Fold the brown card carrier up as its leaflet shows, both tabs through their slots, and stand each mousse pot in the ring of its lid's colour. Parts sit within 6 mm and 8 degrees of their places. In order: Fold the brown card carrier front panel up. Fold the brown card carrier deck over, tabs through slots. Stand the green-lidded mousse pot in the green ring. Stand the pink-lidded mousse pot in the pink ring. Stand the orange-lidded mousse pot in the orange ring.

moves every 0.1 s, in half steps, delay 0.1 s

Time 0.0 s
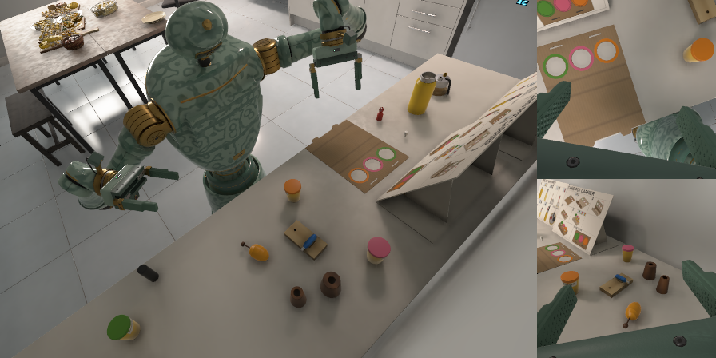C551 R420621344598516487492471405110e331669380 L533622421508591460401503487110e556612496

hold
R498492501 L498492501e497488504
R497476504e498480501 L497476504e492470511
R496460505499500498500e496464502 L497460504499500498500e488452516
R497456504e494456501 L497454504e487448514
R500464500e494458501 L500462500e488454511
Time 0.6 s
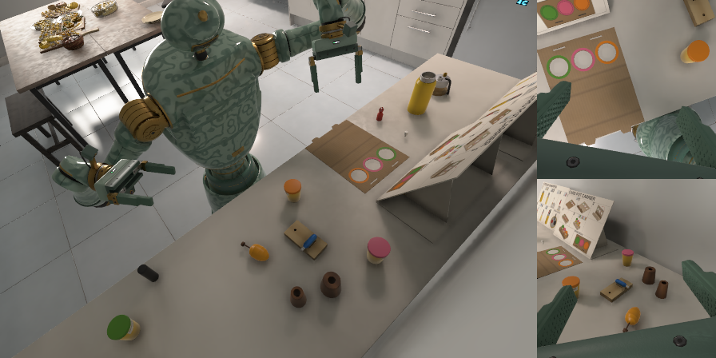C551 R419614344598515487492471405110e331664380 L533615422509591460401503487110e554606498

R503478496501500502500e496468502 L503478496e493468508
L501494497501500502500e496486502
hold
R502500499 L502500499
hold
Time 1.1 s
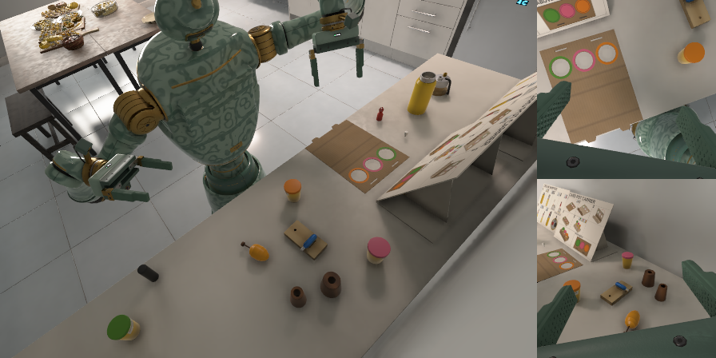C551 R420611344598516487492471404110e330658380 L533612421508592461401503487110e553599499

hold
B500502500
B499508499
B498518498
B496529497
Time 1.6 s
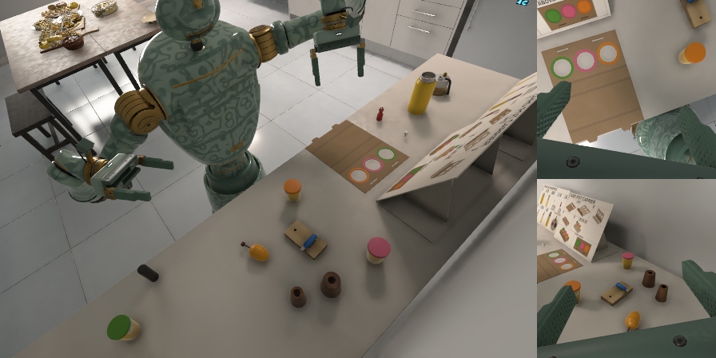C551 R421611345598516487492472404110e331658381 L534612422508592461401503487110e554599500

B495538496
B495545496
B495550495
B494553495
B494554495
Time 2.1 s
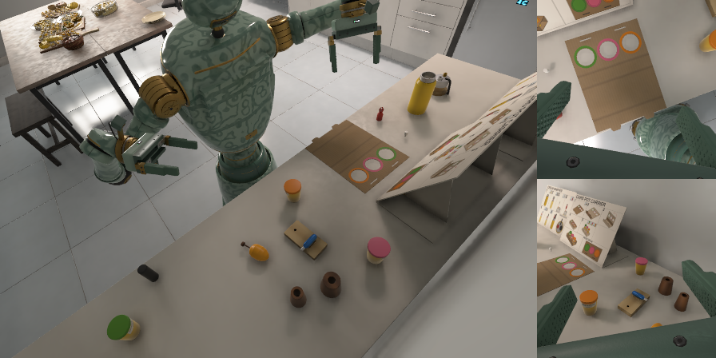C551 R437611364598516485490471405110e348658402 L551612440507592460401503489110e572599517

B494552495
B494546495
B495539496
B497531497
B498522498
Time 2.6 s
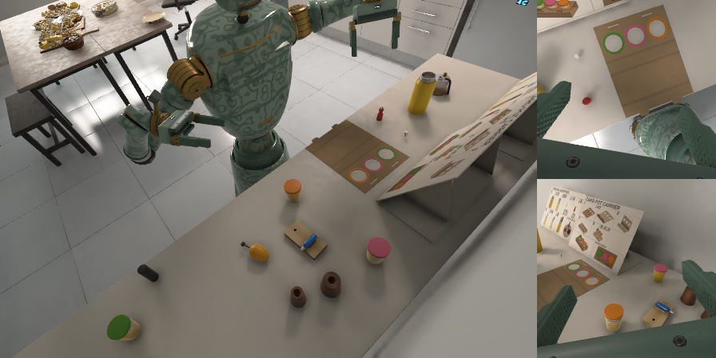C551 R450610381597516484489471405110e360658418 L566612454506591460401503490110e587599530

B499511499
hold
hold
R497500499
hold
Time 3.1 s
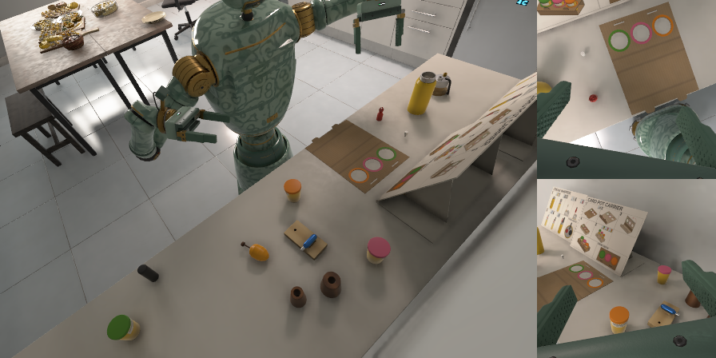C551 R452611383597516483489471405110e364658422 L568612456506592460401503490110e591599534

hold
hold
hold
Le498488508
Le496476518
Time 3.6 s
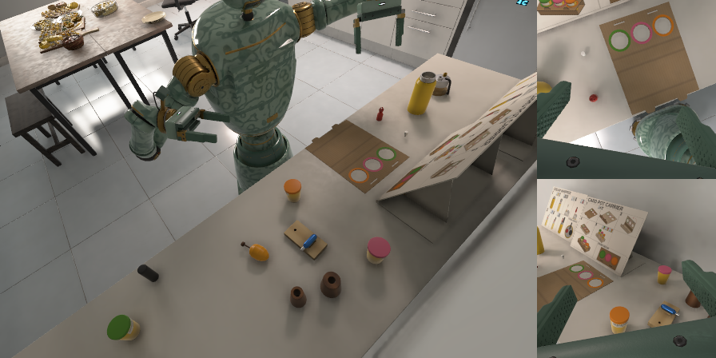C551 R453611383597516483489471405110e364658422 L569612457506592460400503490110e591599534

Re502498499 Le492468523
Le489468522
Le487466523
Le487466523
Le487468523
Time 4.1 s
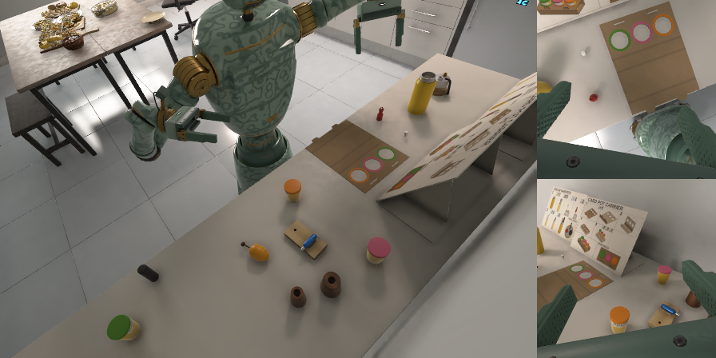C551 R453611383597516483489471405110e364658422 L569612456506592460400503490110e589591539

Le485468519
L501500502
hold
hold
hold
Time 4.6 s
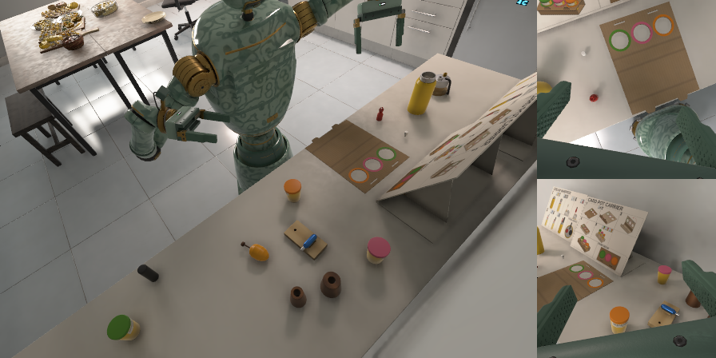C551 R453611383597516483489471405110e364658422 L569612457506591460400502491110e586585543

R529526498500492509460 L488532502504468511460
R562552496502486520460 L474564503509438525500
R582562504502482524460 L470578500509426529500
R584560516502482524467 L471574502508428527500
R568548525502486520500 L475560504507440521500e507510483
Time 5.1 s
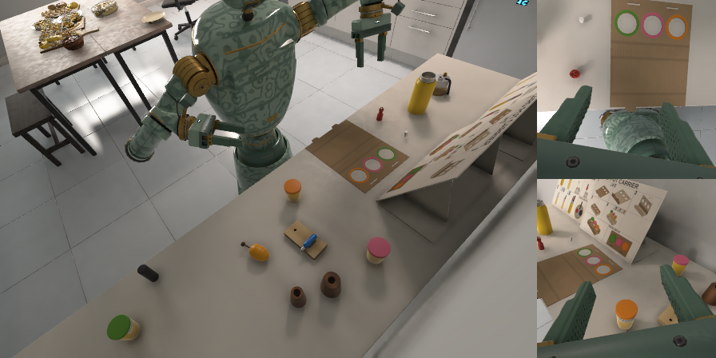C551 R469622384595532495505472404044e363648412 L563627457506595469418487444070e588589538

R552536524502490512500 L481544503506454515500
R546530523501490511500 L483536502505460513500
R547530524501490511500 L483536502504462511500
R545530528501490511500 L486536503506464511500
R542528532501490511500 L486536503506464511500
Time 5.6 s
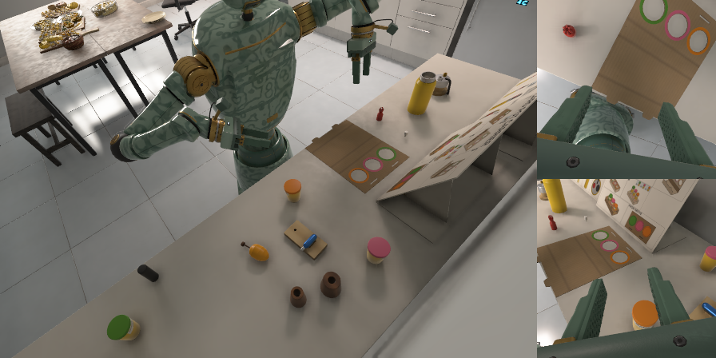C551 R481631389591541503515474405044e365636402 L559637457505597475445482419070e589591535

R540528533501492511500e534476459 L485536501505464509500
R540528531501492511500 L485536501505464509500
R540526535501490511500 L485534501505462509500
R537526539501490511500 L485536501505462509500
R535528543499490512500 L486536503506462506500
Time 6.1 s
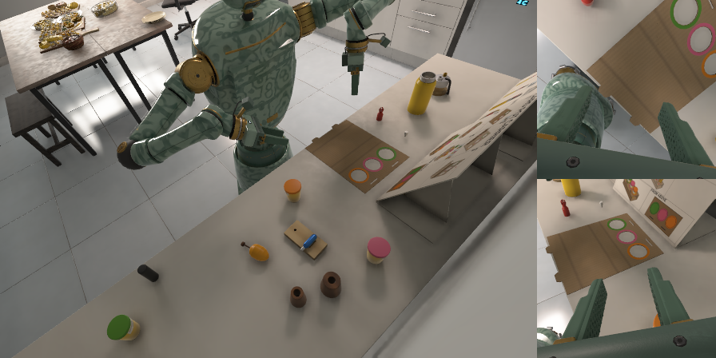C551 R492639397586550511526478406044e375635392 L555647457504598481478483404070e590594529

R535530543499490512500 L484538504507460508500
R544538551501488515500 L479550503507448510500
R556550561503484519500 L474566503509432509500e502528458
R566556559503480521500 L470574503511422508500
R572558552503480521500 L468574504511422508500
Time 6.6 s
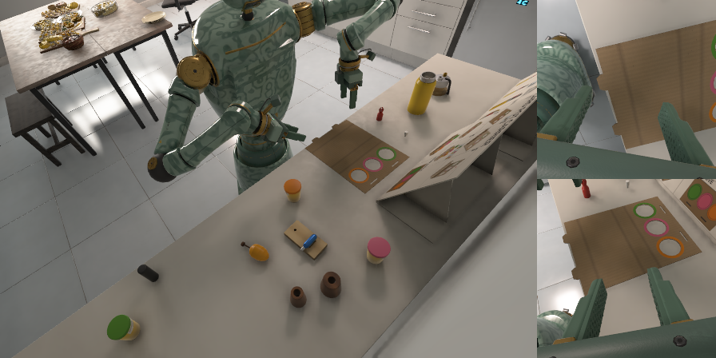C551 R505650411575562522540484410044e396645385 L550661458504599491528490405070e591600521

R575558546503480521500 L468574504508442507500
R576558543503480521500 L471572502504466503500
R576558543503482521500 L480548502501486502500
R575556541503482521500 L491518500
R577554540503488514500
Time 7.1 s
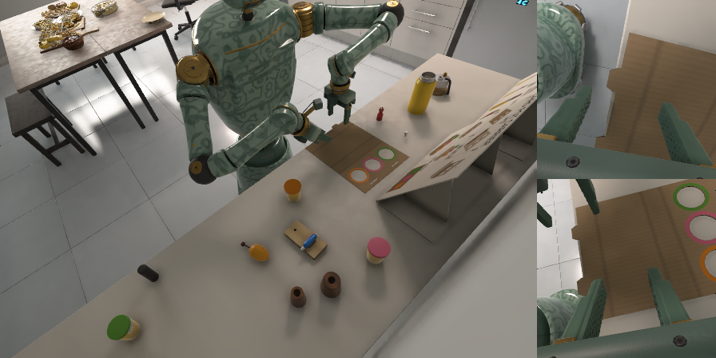C551 R528668424553576538559498420044e433650385 L543678458502600497561496421070e591612511

R578552539
R553536526500500500500
R521514509
hold
L498498501
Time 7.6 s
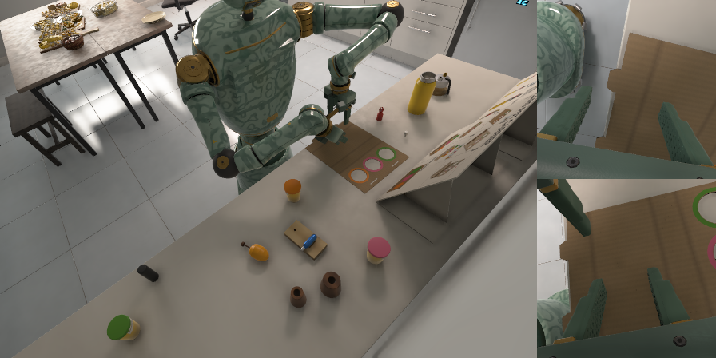C551 R539676429550577539561500421044e444652389 L543678458502600497561496421070e591612511

R500498500
hold
R502512499 L502514499
R511548496500502500500 L509548495
R517570493500504500500 L512568493
R511560496 L509552495e498524496
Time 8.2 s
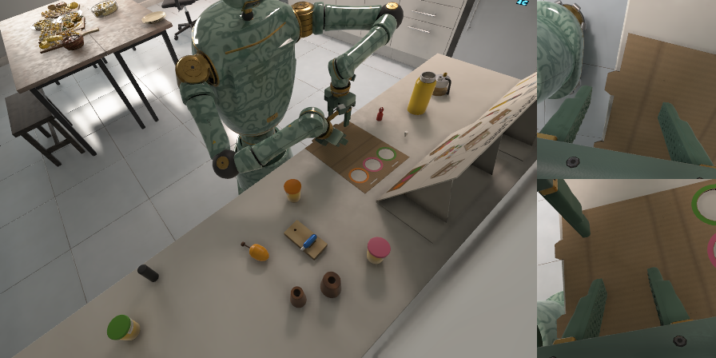C551 R541682429551577539560500420044e444656392 L544685458502600497561497421070e590617511

R500536500 L502526499e498508496
R496516502
hold
L500502500
hold
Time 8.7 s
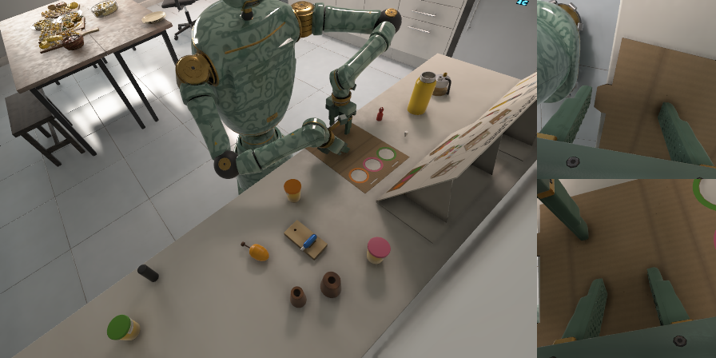C551 R542687428552576539560500420044e443658393 L545690457503600497561496421070e590618511

L502502499
L505500493
L508500489
L507500492
L504498495
L504496495
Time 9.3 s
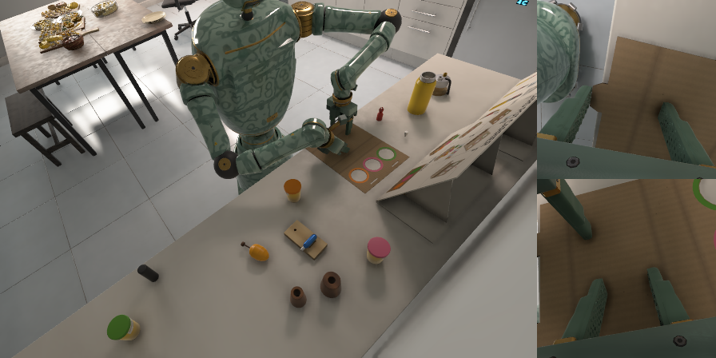C551 R542687428552576539560500420043e443658393 L545690456502600497561497421070e590618510

L503494496
L499496503
L497498504
L497502504
L500504500
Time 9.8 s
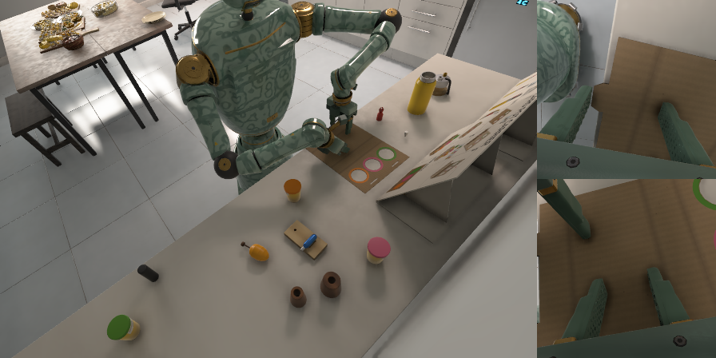C551 R542687428552576539560500420043e443658393 L545689457502600497561496421070e590618511

L504502495
L505500493
L503496494
L503492494
L504488495
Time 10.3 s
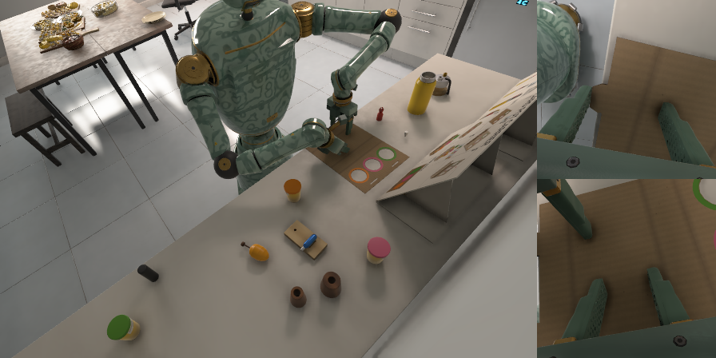C551 R542687428552576539560500420043e443658393 L546689456502600498561497421071e590618510

L503482494
L507474492
L509468488
L513468482
L514472479
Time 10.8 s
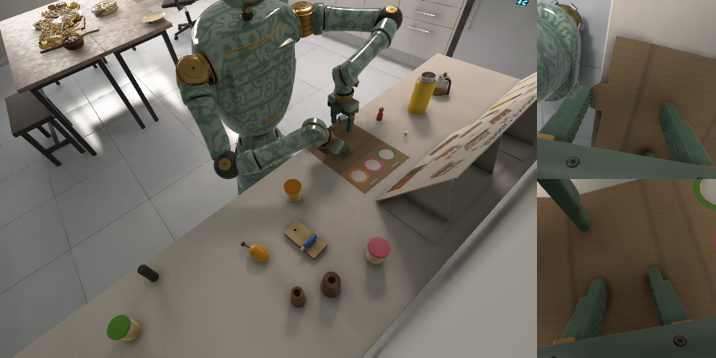C551 R542687428552576539559500420043e443658393 L546685456502600498561497421070e590615511

L517478477
L515492478497500499467
L509508488500500500500
R496516502499498503500 L503520496500500500460
L497516506501500502462
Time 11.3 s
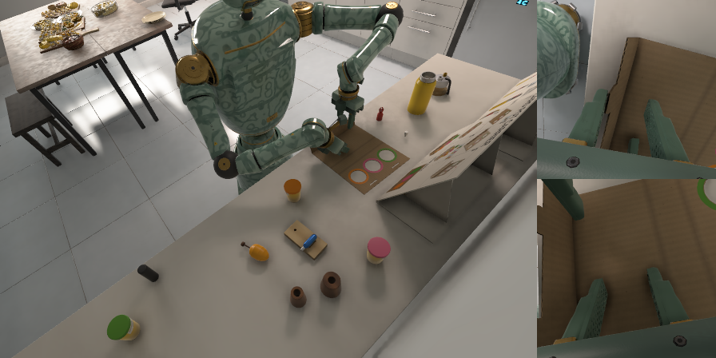C551 R542687428552576539559500420043e443658393 L549682452501600499561499420023e590614509

R496514502 L493508508
L495504507503498501500
hold
hold
R490480494500500500500
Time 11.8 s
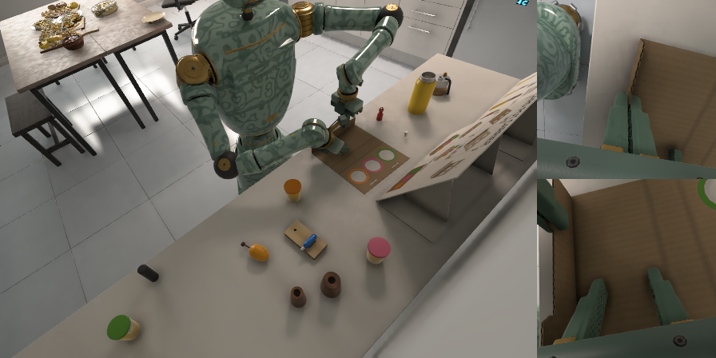C551 R542687428552576539560500420043e443658393 L548682453501600499560498420001e590614509

R478450485502500499500
R465434473507500492500e459490479
R452446467513500486516
R440464464518502483500
R431476474520502482500
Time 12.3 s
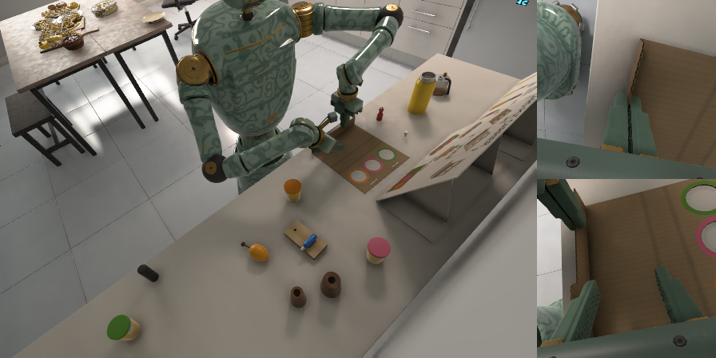C551 R531675421559567545559502420060e429657389 L548682453501600499560499420001e590614510

R428492502520500482500
R435502526516500484500
R459504525510500490500
R485502510
hold
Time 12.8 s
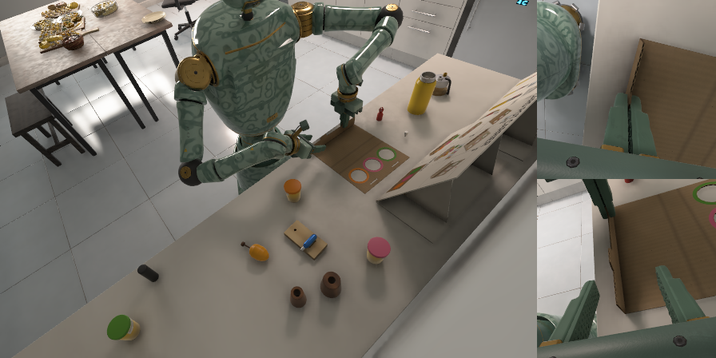C551 R518674424566555551559504420060e412662392 L548682453501600499561499420001e590614510

R501500502
R501504502
R503532501
R506560499
R509558495
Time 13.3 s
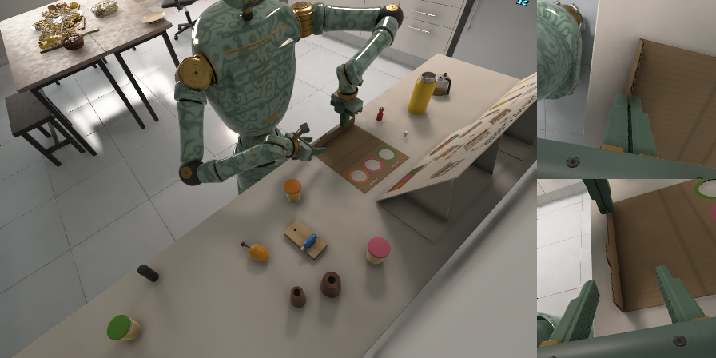C551 R519681424566555552560504420060e412664394 L548682453501600499561499420001e590614510

R509538491
R507520487
R508512489
R505512493
R503518496 L499504503501500502515
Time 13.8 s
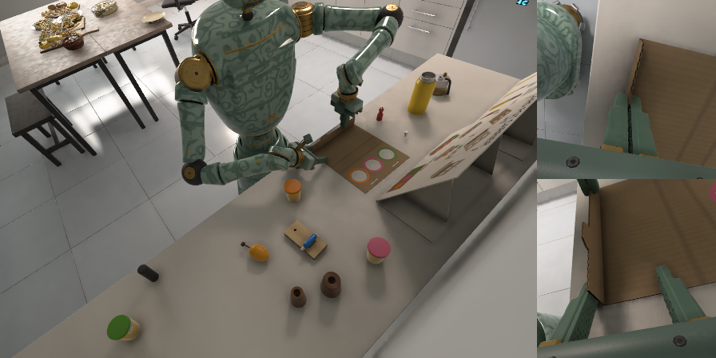C551 R521687422566554552560504420061e413665396 L548682453501600499561499421001e590614510

R501518497
hold
hold
R499518498501500506497 L501494497
L504460491
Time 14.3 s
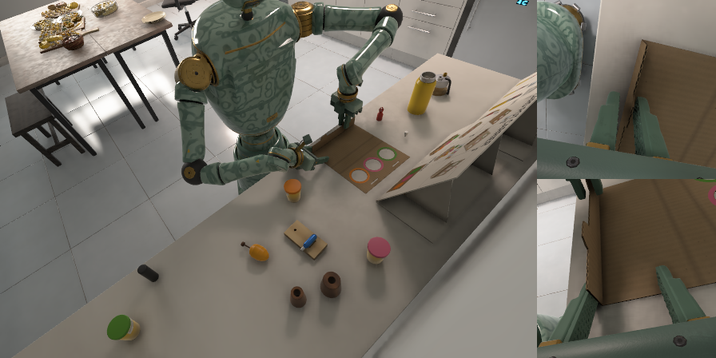C551 R521687421567553552560502420060e412666396 L548683453500600500561500421016e590615510

L510428481
L523438454502500499500e493456474
L534470425502500499534
R501516497 L541492407
L543502404
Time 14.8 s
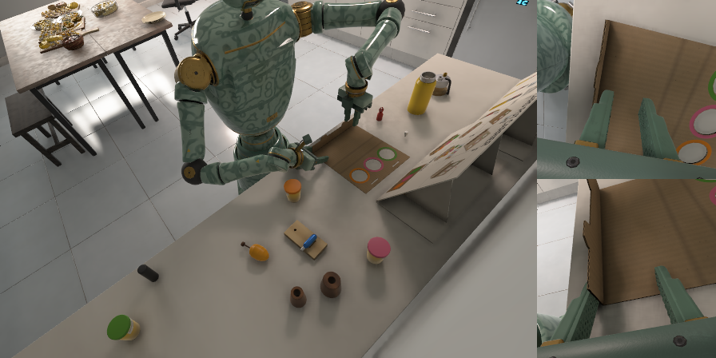C551 R521687422567553552561502420058e412666396 L554671439500600501561500421050e588607501

L545504403
L543504404
L543506404
L543506404
L546508404
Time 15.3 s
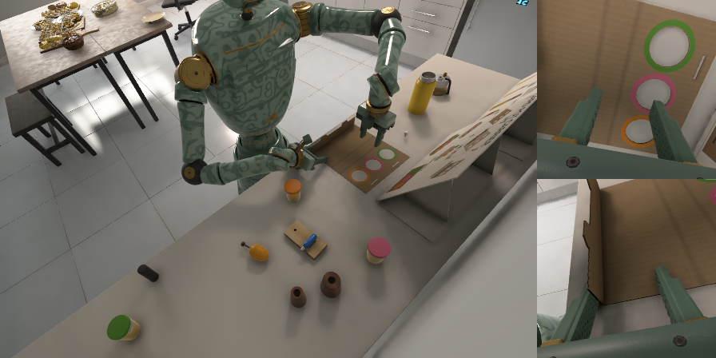C551 R521687422567553552561502421058e412666396 L564671416500600501561501421050e581608487

L543514408
L533544430
L521570455
L513554477496500497500
hold
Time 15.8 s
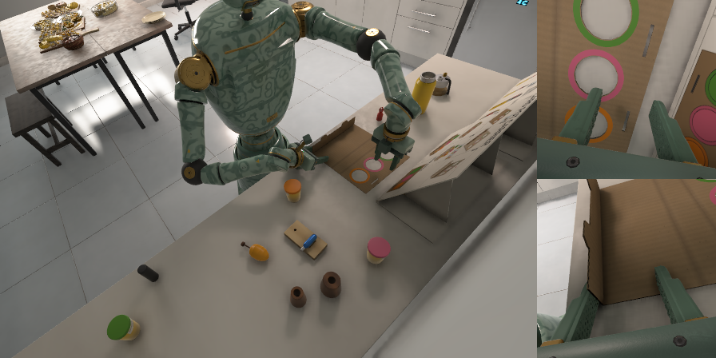C551 R521687422567553552561502421058e412666396 L573682398500600501561501421050e565616468

hold
L502504499500500500500
hold
hold
hold
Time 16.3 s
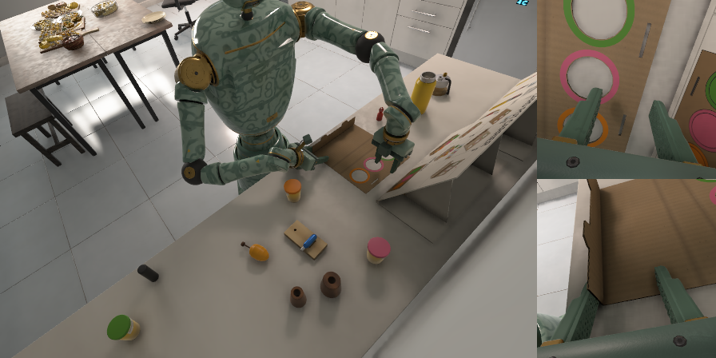C551 R521687422567553552561502421058e412666396 L573682398500600500561500421050e565616469

hold
hold
L501502497
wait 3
L504524503
L506544506503500501500
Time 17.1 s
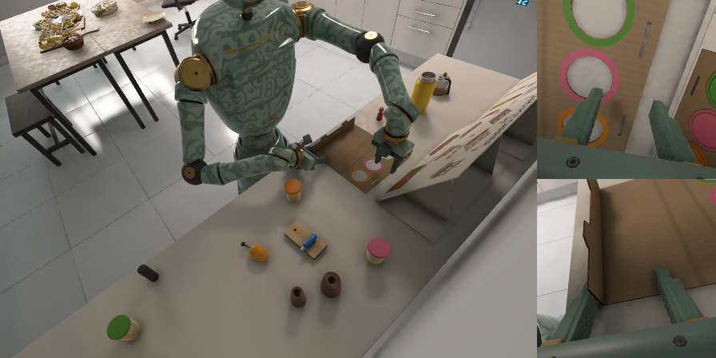C551 R521687422567553552561502421058e412666396 L573684398500600500561500421050e565617468

L504542507
L501528502501500502500
hold
L500506500
hold
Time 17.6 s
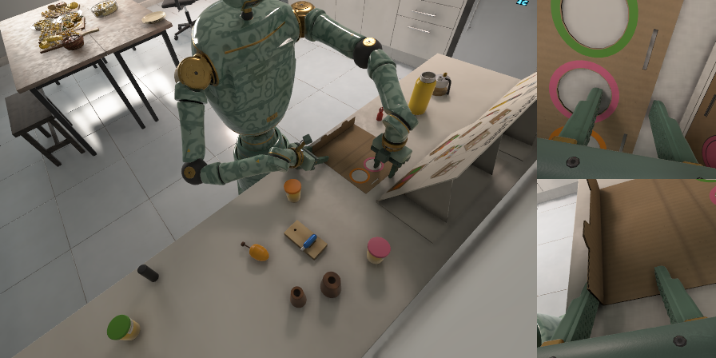C551 R521687422567553552561502420058e412666396 L573690399499600501561501421050e564621468

hold
L497504504
L495502507
L495494507
L497488504
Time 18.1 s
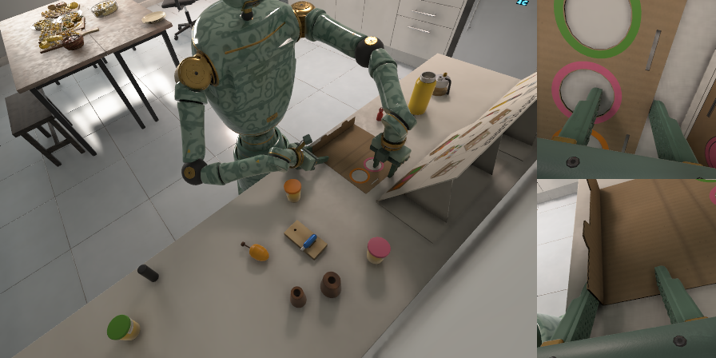C551 R521687422567553552561502421058e412666396 L573690400500600501561501421050e565620469

L501490497
L503498494
L503506494
L501512497
L499510503
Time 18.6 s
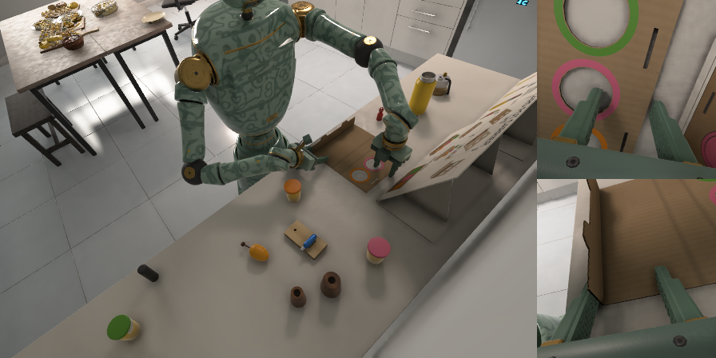C551 R521687421567553552561502421058e412666396 L573689399499600501561501421050e564620468

L497502506
L497486506
L496472505
L493456508500500500500
L489446513499500498500
